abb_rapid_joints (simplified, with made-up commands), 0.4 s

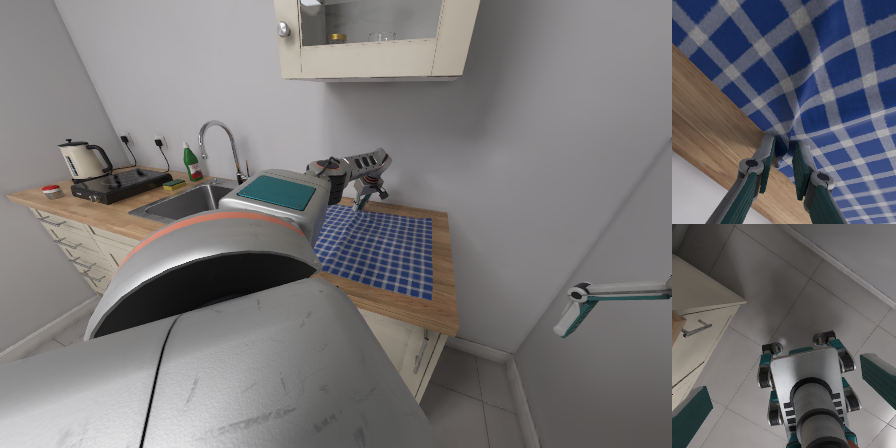R joints 118 5 -87 93 -102 115 -129, 416 43 1132, 0 0 -100, 0 -100 0, 144. L joints 92 57 -101 30 -130 88 -137, 558 876 933, -1 44 -90, -100 -4 -1, 21. Torso joints 281. Camera 87 81 1391, 35 78 -51, 91 -41 0
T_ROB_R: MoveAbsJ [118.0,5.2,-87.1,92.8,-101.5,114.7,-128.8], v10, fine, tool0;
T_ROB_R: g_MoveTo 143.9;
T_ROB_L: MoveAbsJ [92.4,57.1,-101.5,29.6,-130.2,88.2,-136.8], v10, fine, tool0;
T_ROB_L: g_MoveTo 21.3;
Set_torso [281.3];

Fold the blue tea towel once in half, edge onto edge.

T_ROB_R: MoveAbsJ [118.1,5.1,-87.1,92.6,-101.5,114.8,-128.9], v10, fine, tool0;
T_ROB_R: g_MoveTo 144.0;
T_ROB_L: MoveAbsJ [92.8,59.7,-101.9,33.9,-130.9,88.7,-135.1], v50, fine, tool0;
T_ROB_L: g_MoveTo 7.4;
